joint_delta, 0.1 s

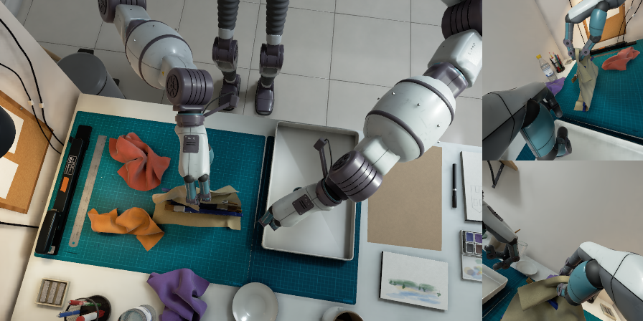R joints 39 20 -36 108 -6 -59 44, 760 -28 191, 46 13 -88, 88 5 47, 0, tips 22 50 151, 30 69 153, 6 70 153. L joints 70 45 -69 85 82 -43 -17, 770 168 115, -1 -11 -99, -67 74 -8, 13, tips 24 -35 133, 26 -81 135, 9 -54 93. Torso joints 529. Base. Camera 924 78 1038, -29 -3 -96, -14 99 1

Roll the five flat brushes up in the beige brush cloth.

R504499501498502499498501t501506498i500495498m500499500 L499497503493510500482499t500500500i500501500m500500500 B500500500
